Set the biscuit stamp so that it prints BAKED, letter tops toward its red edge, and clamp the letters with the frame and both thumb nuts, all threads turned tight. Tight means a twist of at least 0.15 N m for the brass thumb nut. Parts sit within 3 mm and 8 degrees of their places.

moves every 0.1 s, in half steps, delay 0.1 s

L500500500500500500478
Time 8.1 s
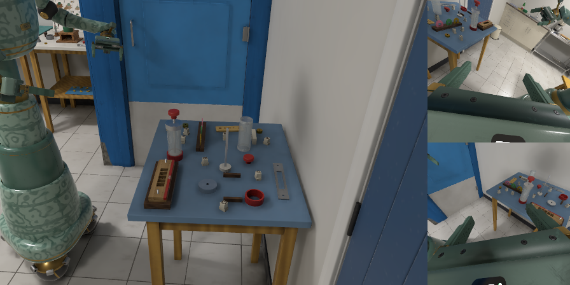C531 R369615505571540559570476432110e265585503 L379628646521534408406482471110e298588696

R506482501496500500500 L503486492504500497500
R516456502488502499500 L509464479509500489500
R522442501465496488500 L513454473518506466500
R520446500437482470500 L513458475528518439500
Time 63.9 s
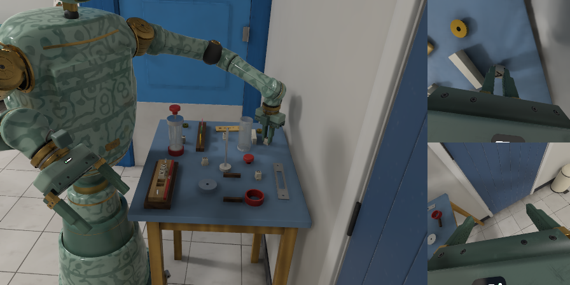C531 R450620376572564473464500407110e340593377 L556680551500600499574500433016e498603589

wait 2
L498484500
L497456496
L490430485
L480414465500498500500
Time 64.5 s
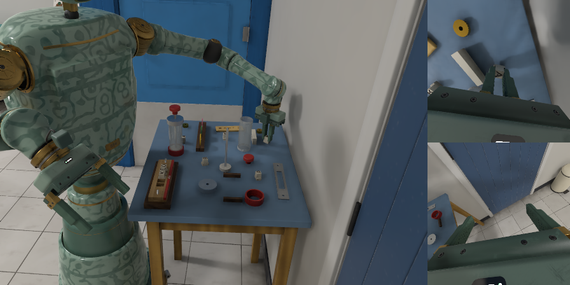C531 R451620376572564473464500407110e340593377 L556676551500600499574499433016e498601590

L468416446500496500500
L459426428500494500500
L452442417500490502500e516480482
L449454409500484502500
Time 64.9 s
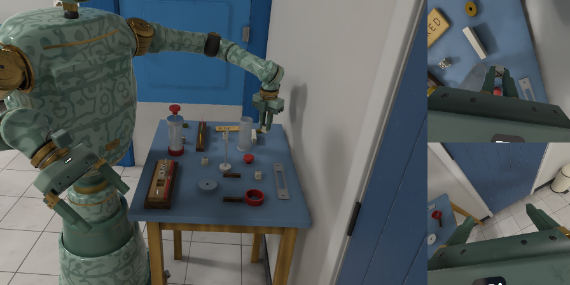C531 R450620376572564473464500407110e340593377 L550659541501600499576499435016e498595592

L447462407500478502500
L445470407500476500500
L441474406500476500500
L437478408500476500500
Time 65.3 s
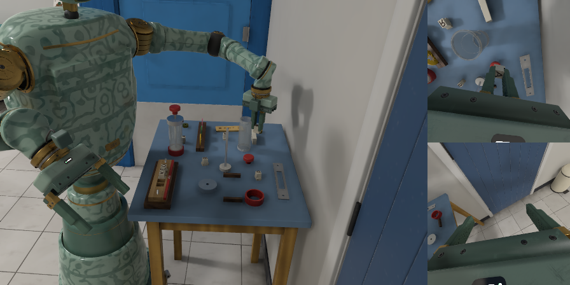C531 R450620376572564473464500407110e340593377 L539651522500600499584499446016e503593585

L432482411500476502500
L426488418498476502500
L419494423498476500500
L414498429500476500500
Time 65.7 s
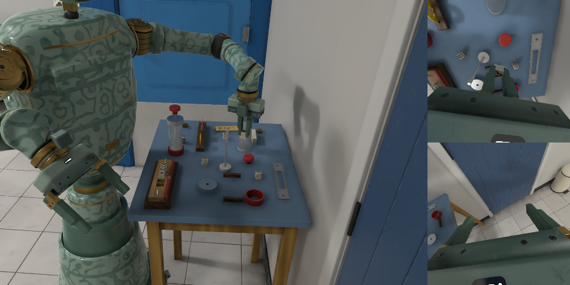C531 R450620376572564473464500407110e340593377 L523647502500600499593500463016e508593572

L409504436500476502500
L406508442498476502500
L401514449498476500500
L399518455500474500500
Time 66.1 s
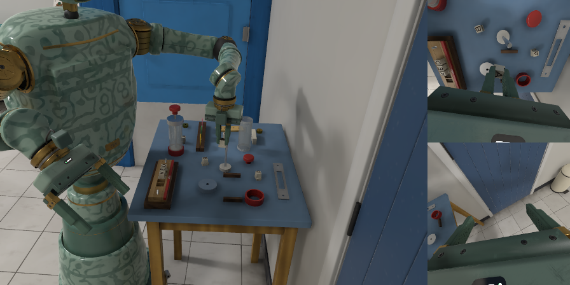C531 R450620376572564473464500407110e340593377 L506648490500600500597500477016e510593563

L398520459500476502500
L398524463498480502500
L396528465498484502500
L397532467500490502500
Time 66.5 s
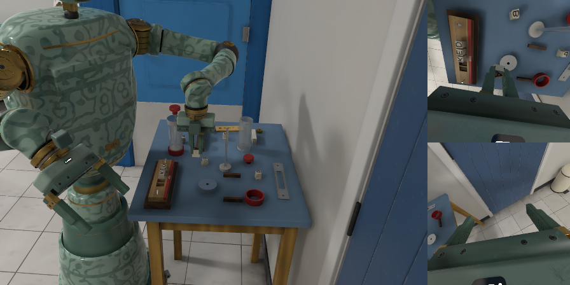C531 R450620376572564473464500407110e340593377 L485653482500600500600500494016e510594550

L403536468
L415540471498498500500
L436540478
L463532489
